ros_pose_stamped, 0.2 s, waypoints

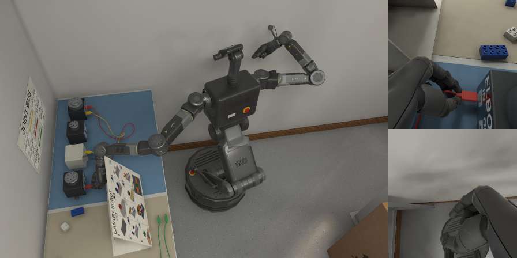R 195 -284 315, -3 84 -55, 73 -36 -58, 18, tips 15 24 125, 15 70 125, 7 44 74, -10 41 66, -21 39 59. L -75 892 36, 10 56 -82, 97 13 20, 0, tips 14 -38 124, 24 -54 126, 6 -53 124, -10 -40 65, -21 -39 59. Base. Camera -1042 827 1652, 53 -30 -79, -46 -89 3
right_pose: {position: {x: 0.1954, y: -0.2843, z: 0.3155}, orientation: {x: -0.804, y: -0.356, z: -0.177, w: 0.442}}
right_gripper: {position: 0.0180}
right_thumb: {thumb_x: 0.0147, thumb_y: 0.0238, thumb_z: 0.1246}
right_index: {index_x: 0.0152, index_y: 0.0701, index_z: 0.1254}
right_middle: {middle_x: 0.0066, middle_y: 0.0435, middle_z: 0.0742}
right_ring: {ring_x: -0.0098, ring_y: 0.0405, ring_z: 0.0658}
right_little: {little_x: -0.0212, little_y: 0.0388, little_z: 0.0594}
left_pose: {position: {x: -0.0751, y: 0.8922, z: 0.0362}, orientation: {x: -0.607, y: -0.737, z: -0.259, w: 0.147}}
left_gripper: {position: 0.0001}
left_thumb: {thumb_x: 0.0142, thumb_y: -0.0382, thumb_z: 0.1242}
left_index: {index_x: 0.0243, index_y: -0.0540, index_z: 0.1260}
left_middle: {middle_x: 0.0061, middle_y: -0.0525, middle_z: 0.1238}
left_ring: {ring_x: -0.0099, ring_y: -0.0398, ring_z: 0.0652}
left_little: {little_x: -0.0214, little_y: -0.0388, little_z: 0.0591}
base: {forward: 0.0000, left: 0.0000, turn_left: 0.000}

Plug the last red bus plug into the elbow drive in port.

right_pose: {position: {x: 0.1955, y: -0.2841, z: 0.3155}, orientation: {x: -0.804, y: -0.356, z: -0.177, w: 0.441}}
right_gripper: {position: 0.0183}
right_thumb: {thumb_x: 0.0149, thumb_y: 0.0238, thumb_z: 0.1246}
right_index: {index_x: 0.0146, index_y: 0.0695, index_z: 0.1253}
right_middle: {middle_x: 0.0066, middle_y: 0.0437, middle_z: 0.0740}
right_ring: {ring_x: -0.0099, ring_y: 0.0407, ring_z: 0.0655}
right_little: {little_x: -0.0210, little_y: 0.0387, little_z: 0.0593}
left_pose: {position: {x: -0.0737, y: 0.8949, z: 0.0359}, orientation: {x: -0.607, y: -0.736, z: -0.260, w: 0.147}}
left_gripper: {position: 0.0003}
left_thumb: {thumb_x: 0.0202, thumb_y: -0.0742, thumb_z: 0.1041}
left_index: {index_x: 0.0182, index_y: -0.0330, index_z: 0.1160}
left_middle: {middle_x: 0.0051, middle_y: -0.0385, middle_z: 0.1148}
left_ring: {ring_x: -0.0099, ring_y: -0.0397, ring_z: 0.0624}
left_little: {little_x: -0.0205, little_y: -0.0388, little_z: 0.0562}
